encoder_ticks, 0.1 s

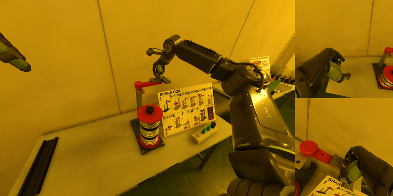R joints 115 47 -96 72 85 -75 29, 614 -325 346, 0 0 -100, 100 -6 0, 22, tips 17 21 106, 17 73 107, 6 44 74, -10 41 65, -22 40 59. L joints 147 36 -80 103 102 -104 101, 360 101 549, 22 -30 -93, -90 -42 -8, 29, tips 15 -16 125, 15 -77 125, 6 -43 74, -10 -41 66, -21 -39 60. Torso joints 339. Base. Head -23 34. Camera 103 -36 587, 76 -33 -56, -40 -92 0
3358,2585,956,2872,3010,1197,2381,22,17,21,106,17,73,107,6,44,74,-10,41,65,-22,40,59,3716,2456,1133,3224,3208,869,3197,29,15,-16,125,15,-77,125,6,-43,74,-10,-41,66,-21,-39,60,339,0,0,2048,1781,2431

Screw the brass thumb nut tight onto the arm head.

3307,2591,1035,2782,3147,1211,2037,22,17,21,106,17,73,107,6,44,74,-10,40,65,-22,40,59,3716,2456,1132,3225,3207,869,3197,29,15,-16,125,15,-77,125,6,-43,74,-10,-41,66,-21,-39,59,340,0,0,2048,1782,2431
